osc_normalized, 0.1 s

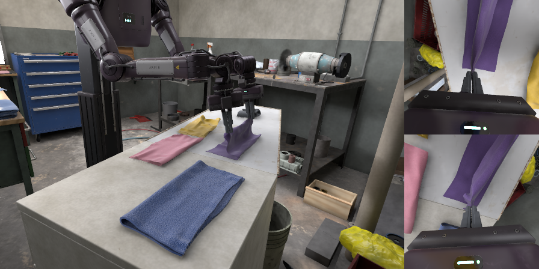R 626 -110 892, 22 0 -98, 84 50 19, 2. L 634 116 887, 22 0 -98, -98 0 -22, 3. Base. Camera 906 -868 1160, -42 84 -34, 89 46 4

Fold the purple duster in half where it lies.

[0.067, 0.000, 0.041, -0.010, -0.040, -0.001, 0.95, 0.063, 0.006, 0.039, -0.008, -0.054, 0.000, 0.94, 0.000, 0.000, 0.000]
